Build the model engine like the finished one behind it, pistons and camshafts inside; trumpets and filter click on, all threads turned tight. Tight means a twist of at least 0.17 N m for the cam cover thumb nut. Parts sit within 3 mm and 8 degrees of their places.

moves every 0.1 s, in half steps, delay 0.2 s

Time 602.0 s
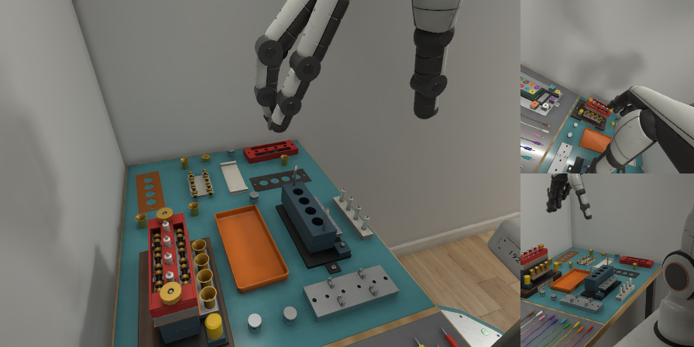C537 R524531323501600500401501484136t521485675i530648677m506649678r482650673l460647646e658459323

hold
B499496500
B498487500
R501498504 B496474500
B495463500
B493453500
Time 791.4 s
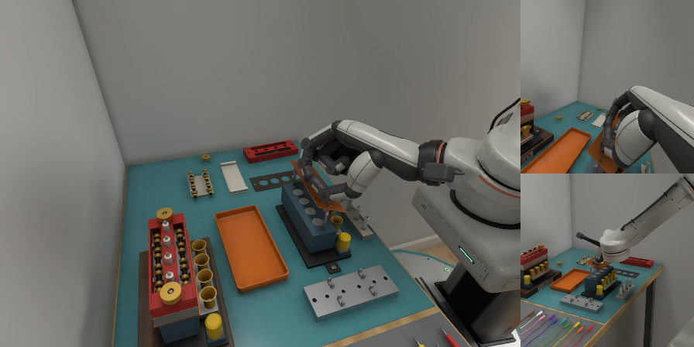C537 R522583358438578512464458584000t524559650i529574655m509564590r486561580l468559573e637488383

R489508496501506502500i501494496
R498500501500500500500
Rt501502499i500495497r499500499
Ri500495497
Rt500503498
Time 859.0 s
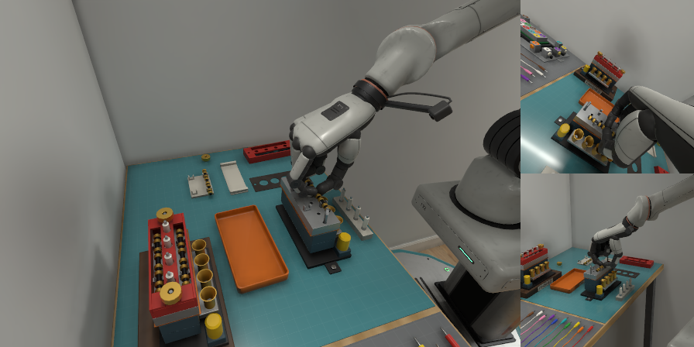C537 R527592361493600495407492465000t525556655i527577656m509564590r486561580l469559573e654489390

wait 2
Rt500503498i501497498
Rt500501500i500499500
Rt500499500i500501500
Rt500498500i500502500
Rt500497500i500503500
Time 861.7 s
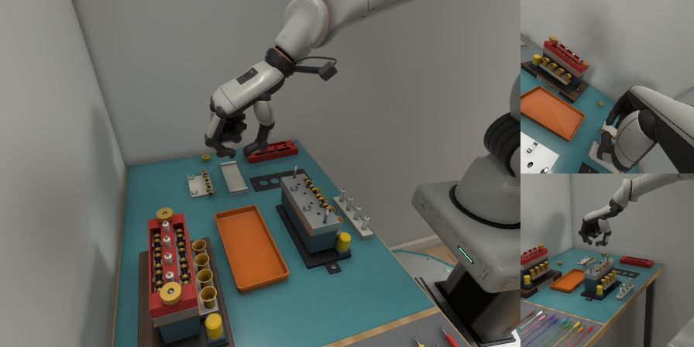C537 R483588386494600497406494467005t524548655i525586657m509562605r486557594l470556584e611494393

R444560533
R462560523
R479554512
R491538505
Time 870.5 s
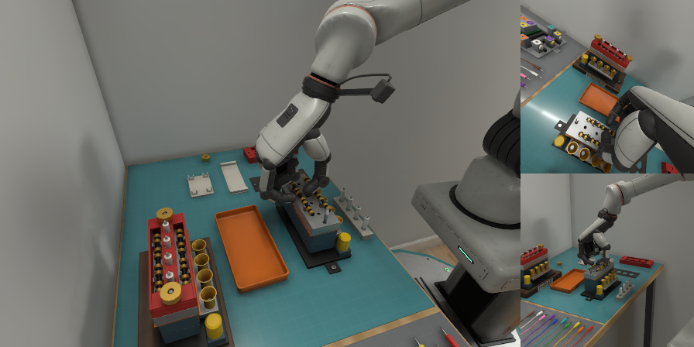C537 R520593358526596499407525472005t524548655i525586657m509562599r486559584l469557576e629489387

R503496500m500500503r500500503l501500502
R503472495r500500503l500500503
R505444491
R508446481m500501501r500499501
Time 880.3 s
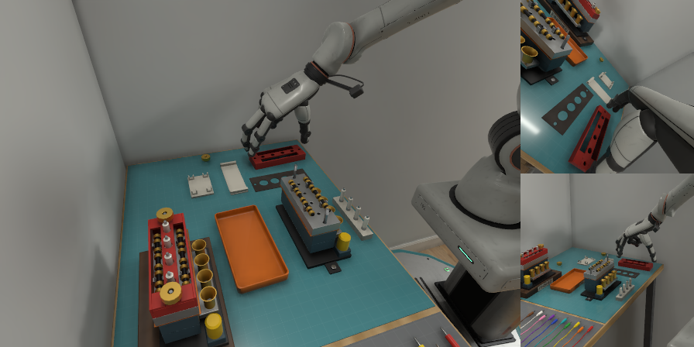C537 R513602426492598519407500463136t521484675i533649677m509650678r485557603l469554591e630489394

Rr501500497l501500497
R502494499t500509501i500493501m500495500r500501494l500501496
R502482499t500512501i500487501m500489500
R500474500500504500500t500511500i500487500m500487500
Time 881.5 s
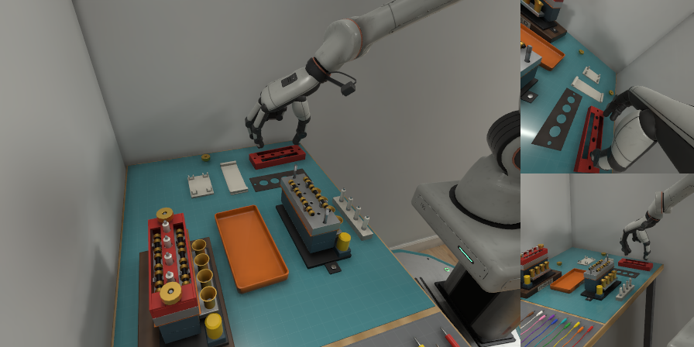C537 R513599426500599515400500499071t521520676i533612678m509614678r486557595l470555585e634489392

R500500500497532503500t500501500i500497500m500497500r500500499l501500500
R500500500498534501500t500504500m500494500
R500500500497534500500t500499500i500499500m500499500
R501502502496536501500t500507499i499497499m500497499r500500499l500500499
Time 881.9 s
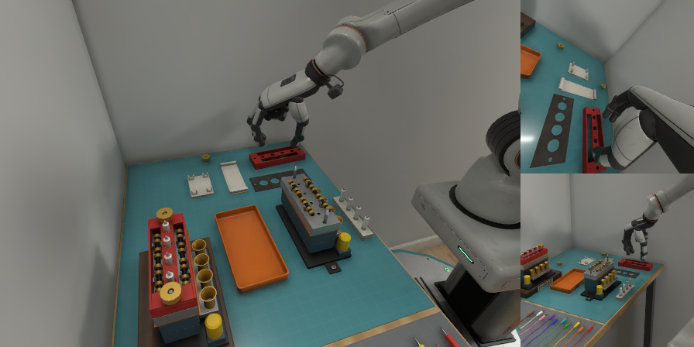C537 R513599426502599512403499525067t521522676i534609678m509611678r486557594l470555585e634489391

R500500500497538503500t500500501i500499500m500498500r500499500l499500500
R500500500497540503500t500502500i500498500m500498500r500499500l500500501
R500500500497538503500t500499500i500501500r500500501l500500501
R501502502497538503500l501500500
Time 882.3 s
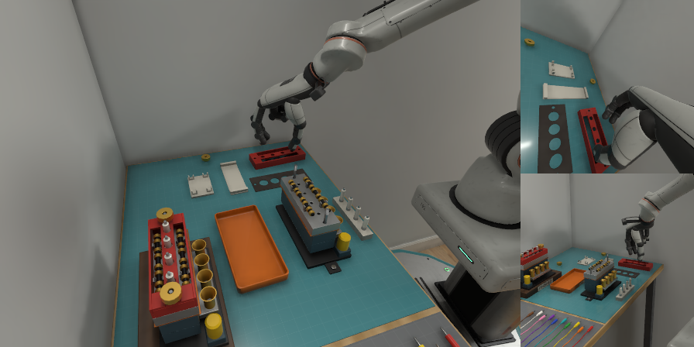C537 R512600426503600508414499551063t521524677i534608678m509609678r486557594l469555585e632489391

R501502502497540503500
R501502502495540504500
R502502499495538504500
R502504499497538503500
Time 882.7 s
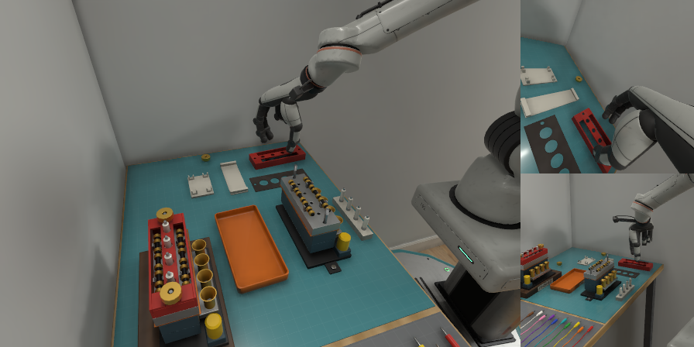C537 R512600426502600504434498575063t521525676i533608678m509608678r486557594l470555585e629489390

R502504499500538503500
R503504500500534503500
R503504500498528501500
R501502502498514501500
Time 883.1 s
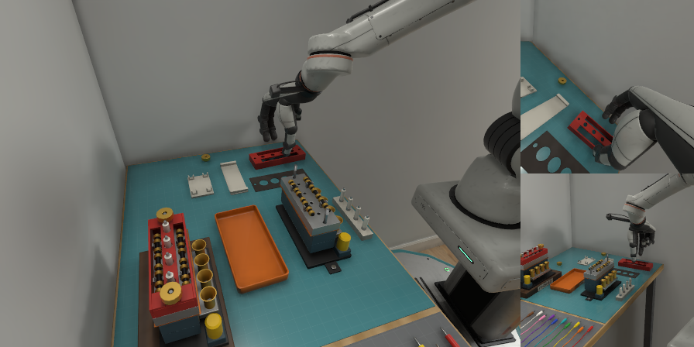C537 R513601426500600502457498590063t521525676i533608678m509608678r486557594l470555585e623490390

hold
R502498499500500500500
hold
hold
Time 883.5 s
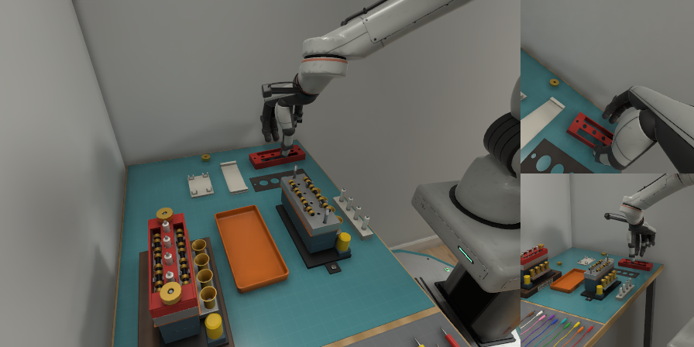C537 R513601426500600502463498593063t521525676i533608678m509608678r486557594l470555585e622491390

R500520500
R502538499
R500540497
R500526497
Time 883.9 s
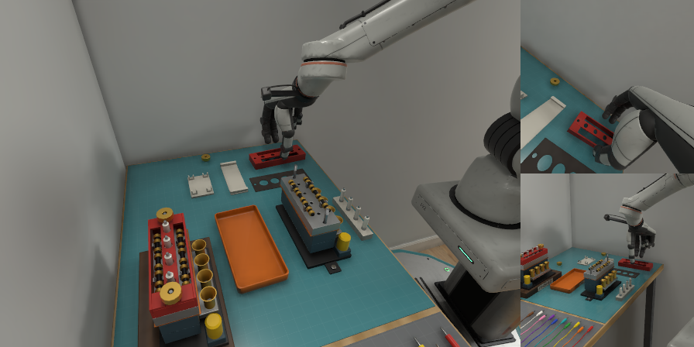C537 R512606426500600502463498593063t521525676i533608678m509608678r486557594l470555585e620491390

R502514499
hold
hold
hold
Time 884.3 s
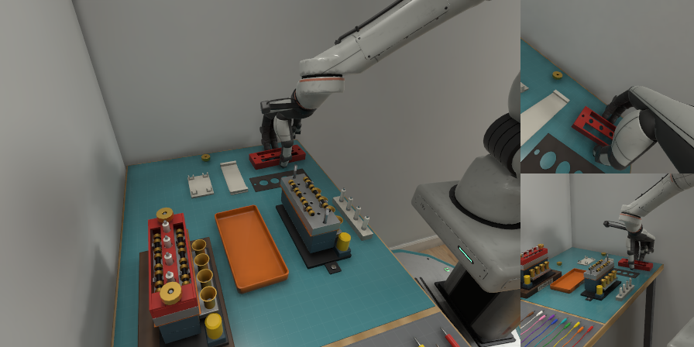C537 R512610425500600502463498593063t521525676i533608678m509608678r486557594l470555585e618492390

R501496502t500504500i500496500m500495500
hold
Rt500504500i500496500m500495500
Rt500503500i500496500m500495500
Rt500503500i500496500m500495500
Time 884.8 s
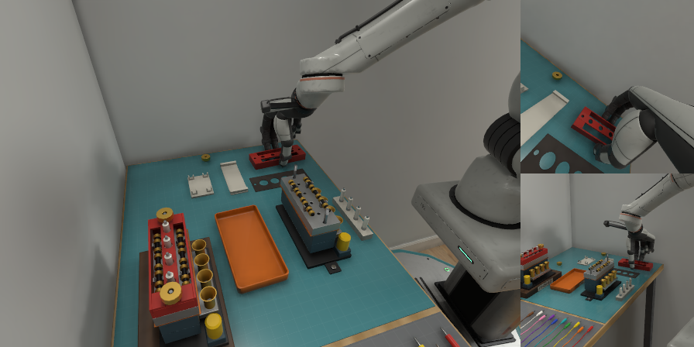C537 R512609425500600502463498593055t522528676i533604678m509604678r486557594l470555585e618492390

Rt500499500i500496500m500501500
Ri500501500m500499500
Rt501512498i500497499m500494498r500500498l500500498
Rt502524495i499491498m500488496r500500496l501500496
Rt502532492i499486497m500485495r500500496
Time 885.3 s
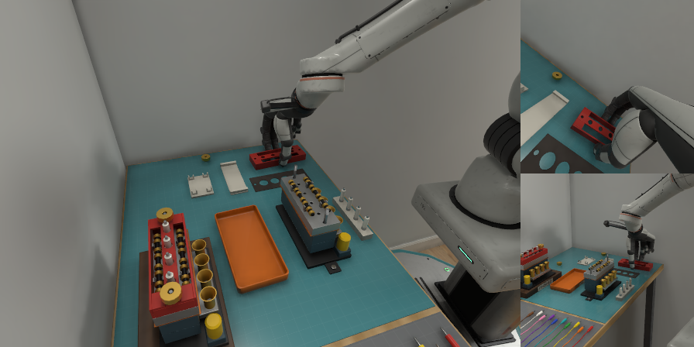C537 R512609425500600502463498593053t521528676i533602678m509602678r486557594l470555585e618492390

Rt502530493r500500496l501501496
Ri498485497m499484495r500500496l501501496
Rr500500496
Rr500501496l500501497
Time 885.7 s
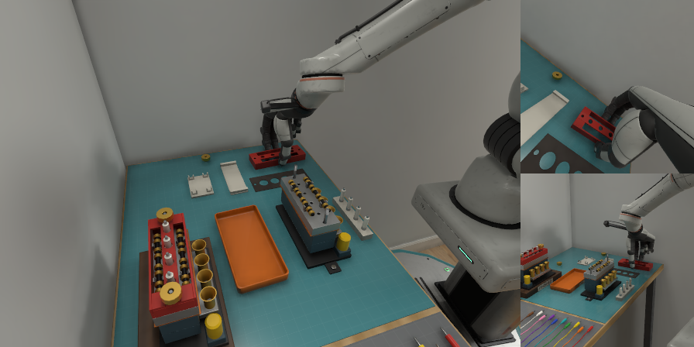C537 R512609425500600502463498593048t522531676i534601677m509601678r486557589l470556580e618492390

Rr500501496l500501497
R502494499
R502472499500496500500r499501497l500501497
R503446495500490500500
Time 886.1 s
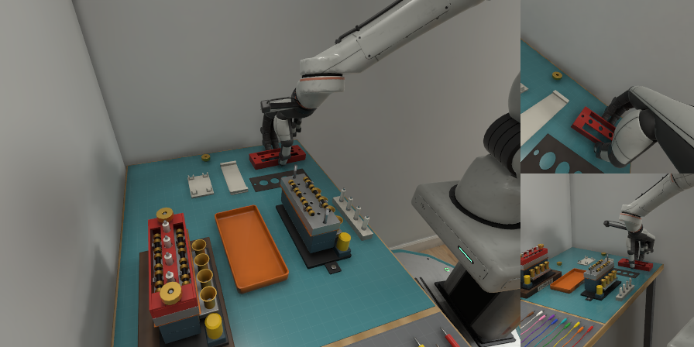C537 R512609425500600502463498593048t522531676i533600678m509600678r487557584l470558575e618492390

R504424483500478500500i499486497r499502498l500501498
R507414468500466500500
R510416453500456500500
R513424443500450500500t501530492r500502499
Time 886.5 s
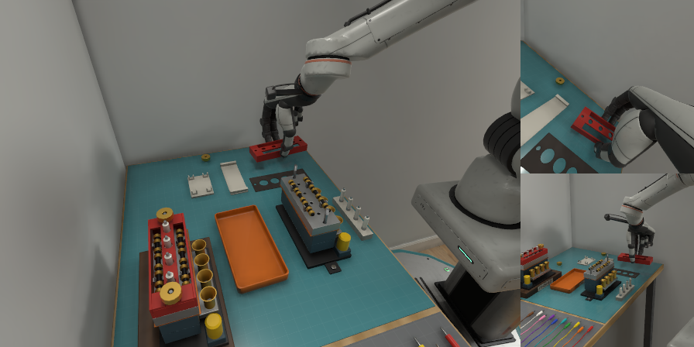C537 R513597423500600502452498588048t522531676i533600678m509600678r486559581l469559573e629489389

R513438437499450498500
R514446432497448500500
R514454426497446500500
R514460426497446500500
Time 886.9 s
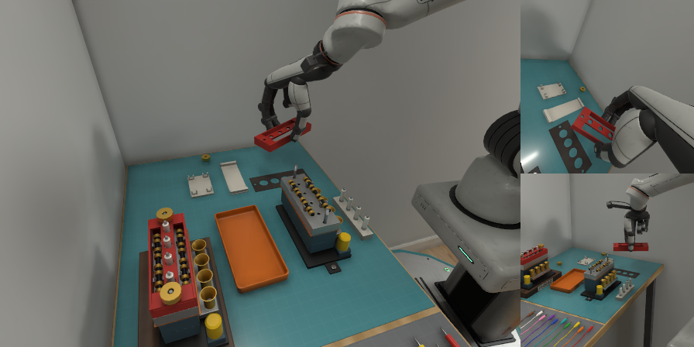C537 R515582410499600502423498564048t521531676i533600678m509600678r486561580l469559572e645488389

R515466423497444500500
R515470418497444500500
R516476415497446500500
R516482412497446500500
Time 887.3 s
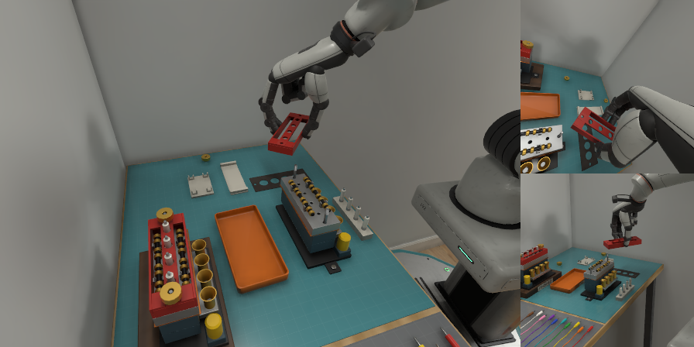C537 R518573393499600502404499527048t521531676i533600678m509600678r486561580l469559572e654489389

R516490409497448500500
R516496406496454498500
R516508412494462499500
R514522426494472499500
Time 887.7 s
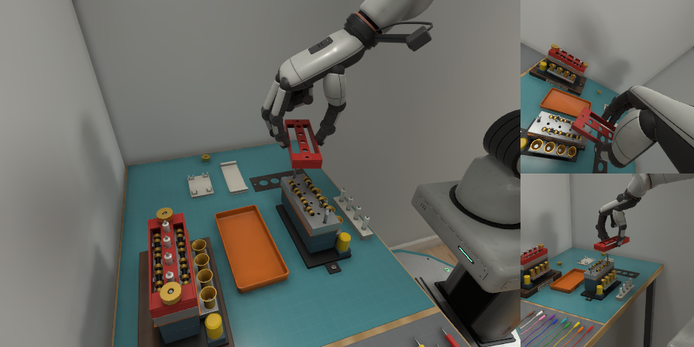C537 R521570373498600502401499487048t521531676i533600678m509600678r486561580l469559572e656489390

R511534450496484498500
R504536471496494498500
R503524487
hold
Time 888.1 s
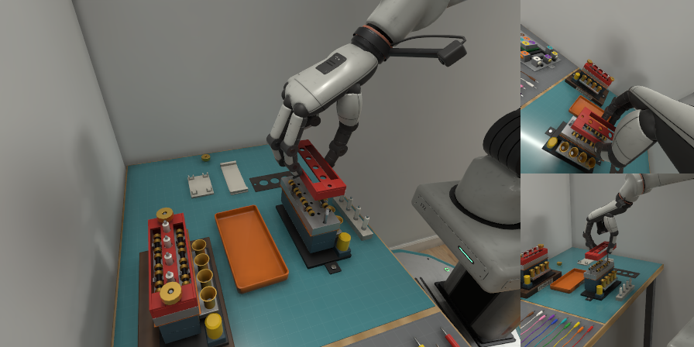C537 R524575359499600501405499469048t521531676i533600678m509600678r486561580l469559572e654489390

R501498502498500501500
hold
hold
hold
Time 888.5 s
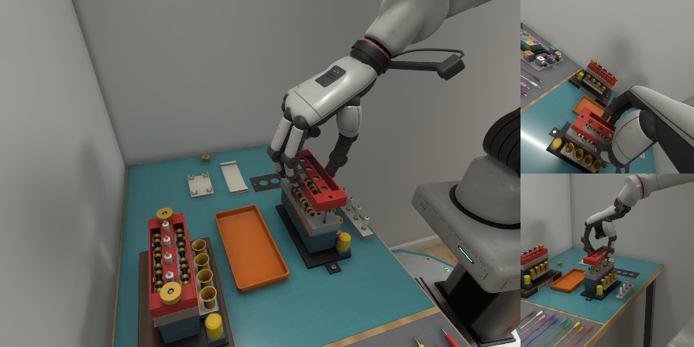C537 R524577358499600500405499468048t521531676i533600678m509600678r486561580l469559572e654489390

hold
hold
R500500503
hold
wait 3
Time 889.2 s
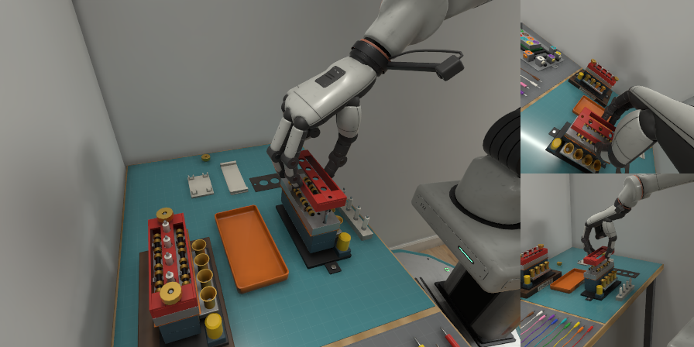C537 R524577358499600499405499469048t521531676i533600678m509600678r486561580l469559572e653489390

hold
R501502502
R501506502
R501510502
R501510502
R501510502
R500508500
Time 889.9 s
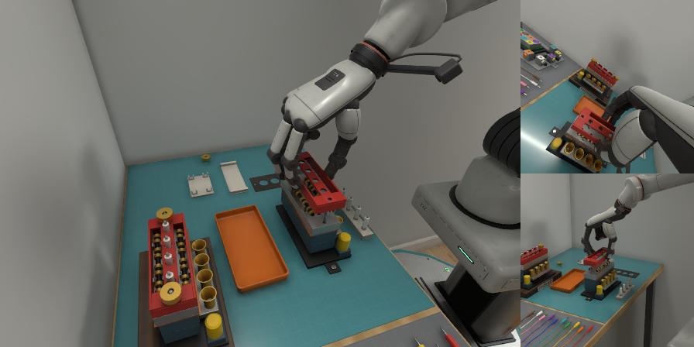C537 R524579358499600499405499469048t521531676i533600678m509600678r486561580l469559572e653489390

R500508500
R501510502
R501510502
R501510502
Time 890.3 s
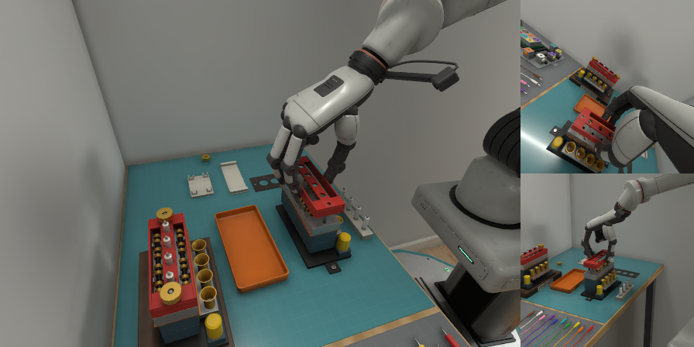C537 R524581358499600500405499469048t521531676i533600678m509600678r486561580l469559572e652489390

R500510500
R500510500
R501510502
R501510502
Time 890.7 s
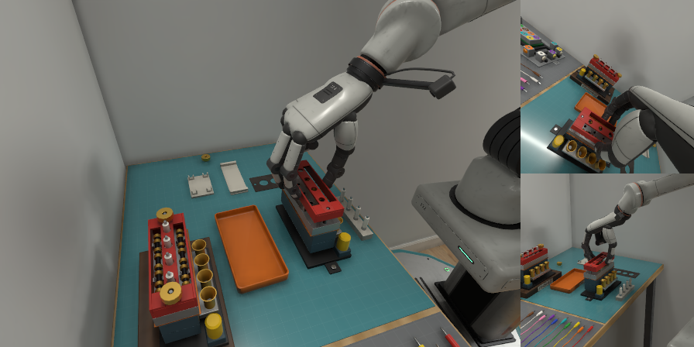C537 R524584358499600499405499469048t521531676i533600678m509600678r486561580l469559572e651489390

R501508502
R501508502
R501508502
hold
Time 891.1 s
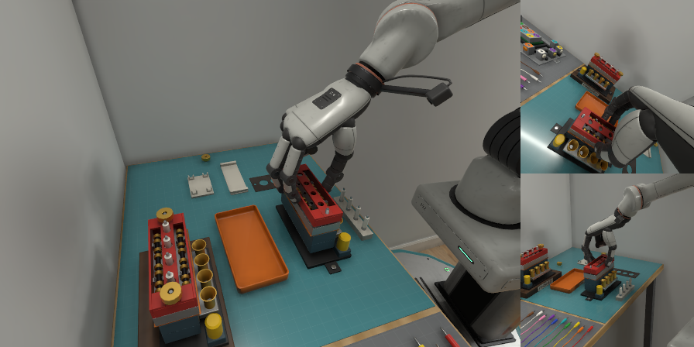C537 R524586358499600499405499469048t521531676i533600678m509600678r486561580l469559572e651488390

R501502502
hold
hold
R501498502
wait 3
R500500500t502524495i499488498m500488497
Rt501509499i500496500m500495499
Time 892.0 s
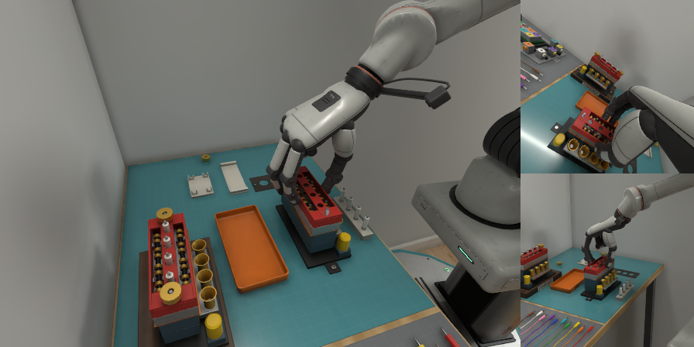C537 R524587358499600499405499469048t521531676i534601678m509601678r486561580l469559572e650488390

R502502499t500499500i500501500m500501500
Rt500499500
Rt500499500i500502500m500502500
R501502502t500499500i500502500m500502500
Rt500496500i500505500m500506500r500499501l500499501
Rt500494500i500506500m500506500r500499502l499499504
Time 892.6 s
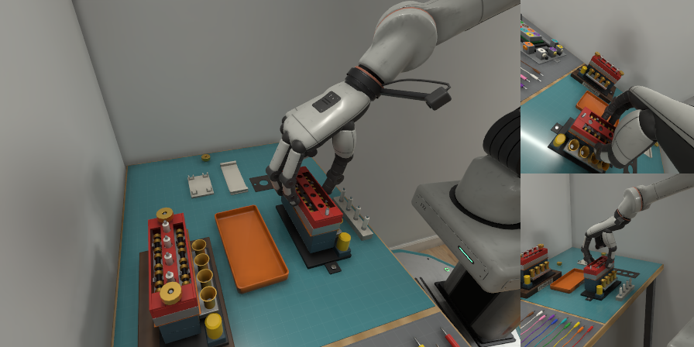C537 R524587358499600500405499469053t521528676i534603678m509603678r486561580l469559572e650488390

Rt500496500i500504500r501498509l500498504
Rr500499507l501498508
Rr500499504
Rr499500503l501500504
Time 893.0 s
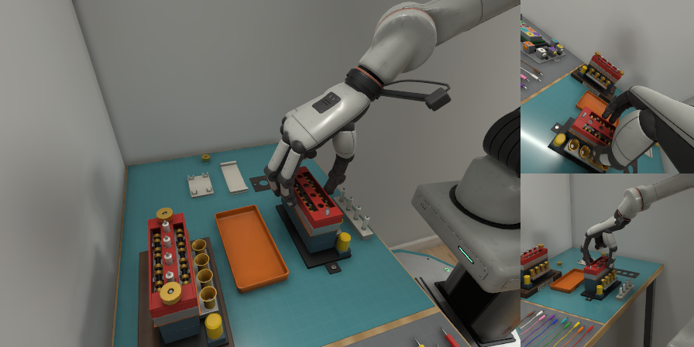C537 R524587358499600499405499469064t521524676i534608678m509609678r487558586l469557577e650488390

R501496502l501500502
R501480502r500500503l501500502
R501466502r500500503l500500502
R500472500l500500502
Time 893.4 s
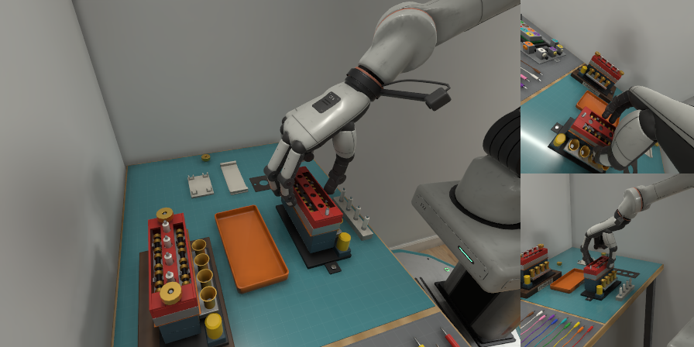C537 R524587358499600500405499469064t521523676i534608678m509609678r486558590l470556583e651488390

R500488500r500499502
hold
hold
Ri500502500m500499499
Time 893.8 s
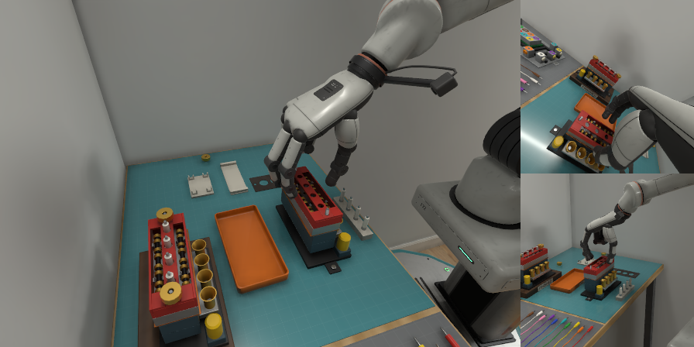C537 R524582358499600500405499469064t521523676i534608678m509609678r486557594l469556585e652489390

Rt500492502i498511502m499489496
Rt500479502i494524502m498469474
Rt500469500i490532499m499458448
Rt500471497i491524497m501469443
Ri494513496m502488460
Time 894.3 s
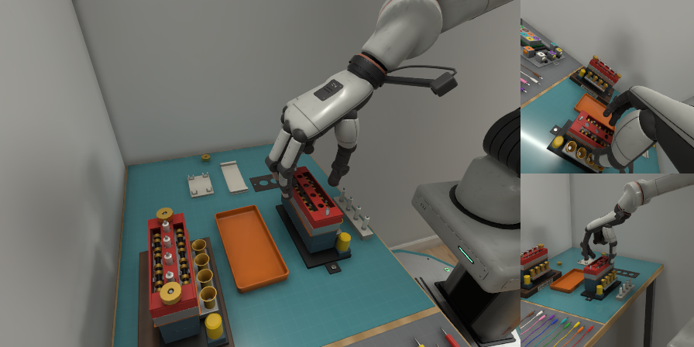C537 R524582358499600499405499469077t521508679i529629680m507583659r486557594l469556585e652489390

hold
Rm500500493
hold
hold
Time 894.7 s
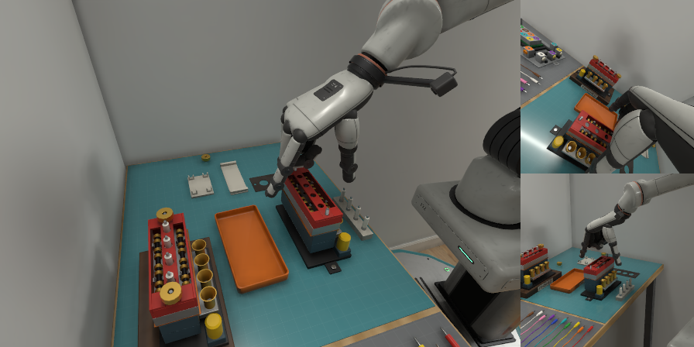C537 R524582358499600499405499469097t521485675i522643678m509562608r486557594l469556585e652489390

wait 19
R501486502t501506502i500501500
R498472501t501512501i500495500
R488464502500502500500t500515501i500490500
R475468505t500511500i500489500
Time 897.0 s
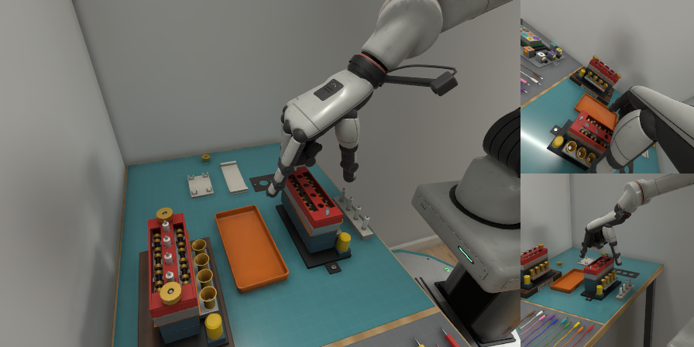C537 R524581358499600499405499469093t521488676i521643678m508562606r486557594l469556585e653489390

R458480506497504500500t500510500i500490500
R447492507496506498500t500511500i500489500
R441504507496506498500t500511500i500490500
R441510507497506500500t500510500i500490500
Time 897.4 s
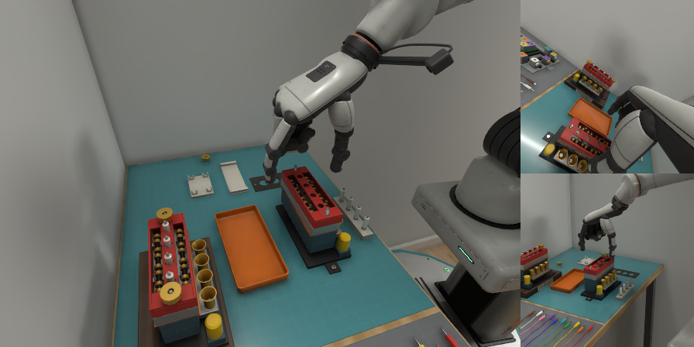C537 R517575359499600498404499471069t522504677i522627678m508562606r486557594l469556585e645488389

R441514507497508500500t500510500i500489496
R442516508496508501500t500509496i500489490
R444518507497508503500t500509491i501489482
R442518508497510503500t501509483i502489483
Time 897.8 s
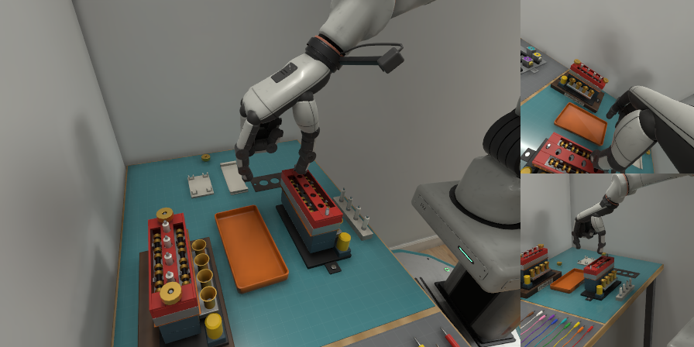C537 R503578360501600496403500476047t522518677i522612676m508562606r486557594l469556585e632489387

R444520507496510501500i502491490
R445520509496510501500t500503491i500497497
R444522507496510501500t500506493i500498499
R447522507496510501500t501505496
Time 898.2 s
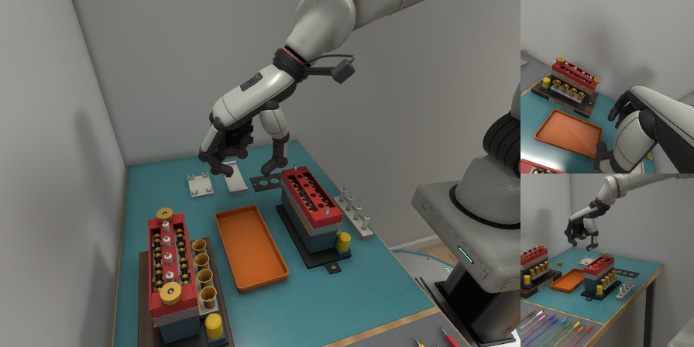C537 R490582361502600493401500483029t523529660i524598657m508562606r486557594l469556585e619491387

R447524507494510502500
R447524507494510502500t501502499i500499500
R448526506496510501500
R447526507497510503500
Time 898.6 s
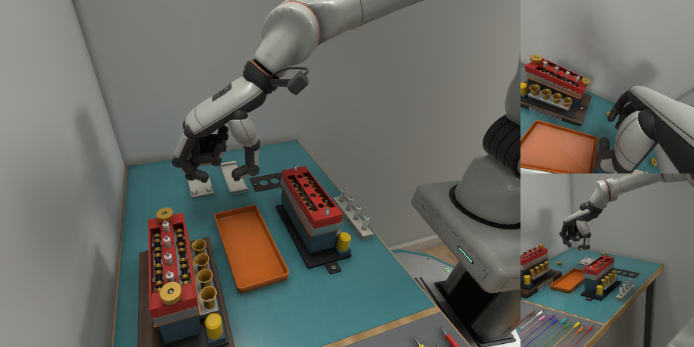C537 R478588363502599489401501490024t524534655i524597656m508562606r486557594l469556585e607495386

R448526506497508503500t500503499i500497499m500500498r500500499l501500498
R451524506496508501500t500501500i500499500m501500500r500500501l501500500
R451526506496508501500m500500501r500500501
R454526507497506503500t500500501i500501500
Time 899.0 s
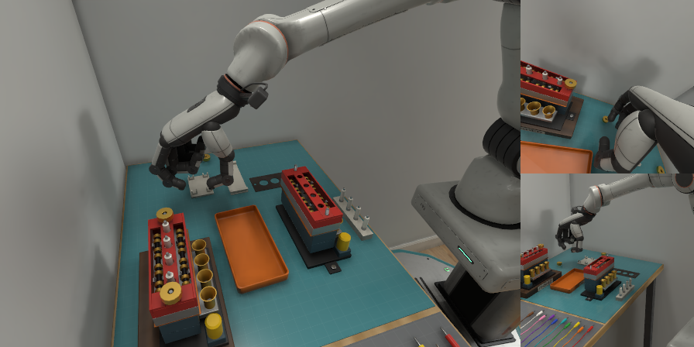C537 R466594364502599486400501496021t524537654i524596656m509562604r486557593l470556584e596501386

R461524503498506504500
R464522504498506504500
R470522504498504501500
R473522504498502501500
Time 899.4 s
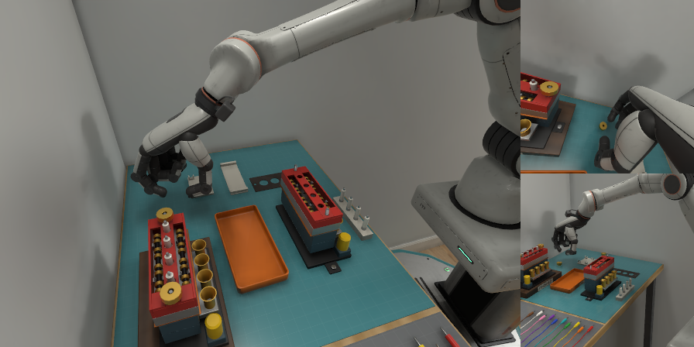C537 R456600365501599484400501501021t524537655i524596656m509562606r486557594l470556585e587508386

R477520503
R481518502500502503500
R488516502
R494514502
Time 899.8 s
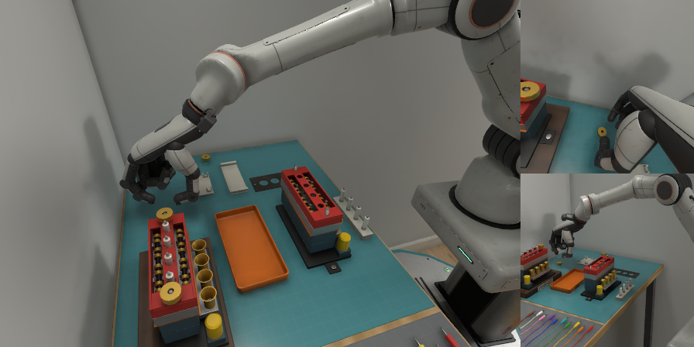C537 R450605366501599483400501503021t524537655i524596656m509562606r486557594l470556585e581512386

R497508503
hold
hold
hold
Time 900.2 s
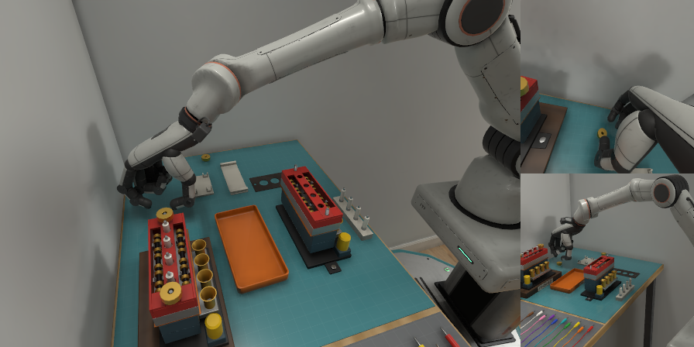C537 R448608366500599483400501503021t524537655i524596656m509562606r486557594l470556585e580514386

hold
hold
R503496500
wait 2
R502498499
hold
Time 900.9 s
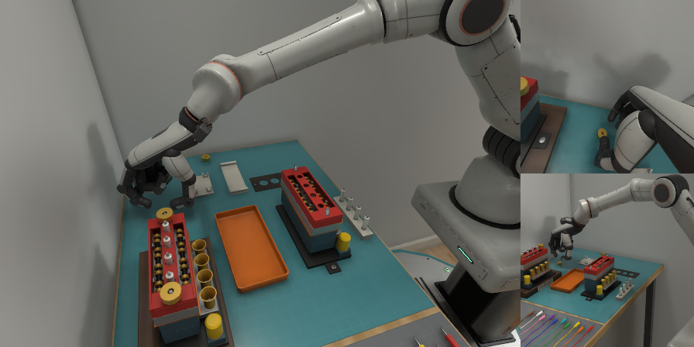C537 R448608366500599483400500503021t524537655i524596656m509562606r486557594l470556585e580513386

R503500500
R501516502
R501532502
R501534502
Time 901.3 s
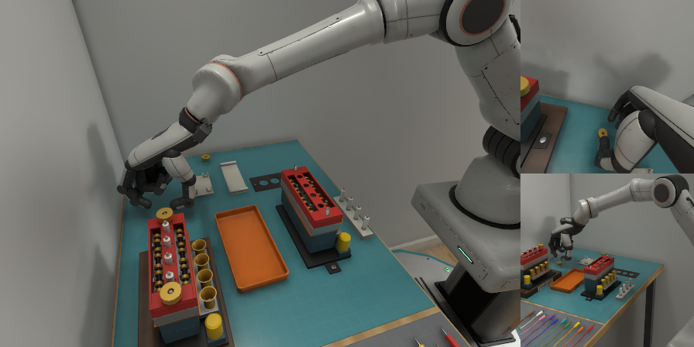C537 R448609366500599483400500503021t524537655i524596656m509562606r486557594l470556585e580514386

R503524500
R503512500
hold
hold
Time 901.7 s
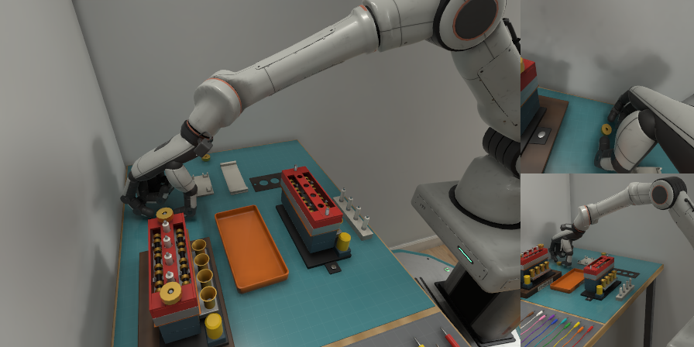C537 R448615366500599483400500503021t524537655i524596656m509562606r486557594l470556585e578515386

Rt500503500i500498500
Rt500505500i500495501
hold
Ri501495500
Rt501501500i501494499
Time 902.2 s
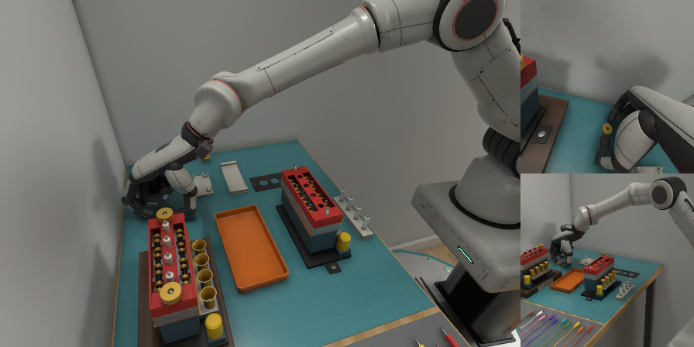C537 R448615366500599483400500503016t524540655i524594657m509562606r486557594l470556585e579515386

Rt501502500i501494500
Rt500502500i500495500
Rt500503500i500495500
Rt500499499i500499499
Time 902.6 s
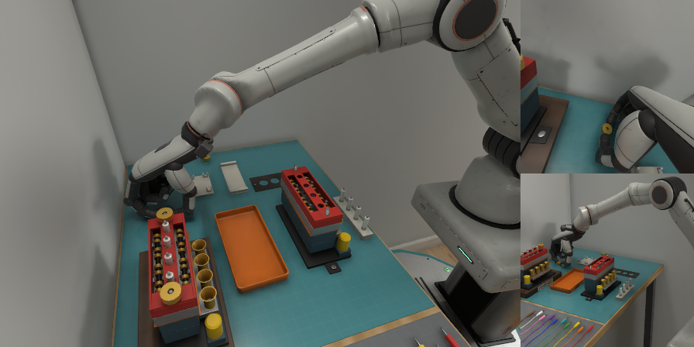C537 R448615366500599483400500503011t525543655i525588657m509562606r486557594l470556585e579515386

Rt500502499i500496498m500500499r500500498l500500499
Rt500505498i501494497m500500495r500500496l500500496
Rt501507497i502493496r500500496l501500496
Ri501494497m500500495r500500496l501501496
Rt501508497i501493497m500500496r500500496l501501496
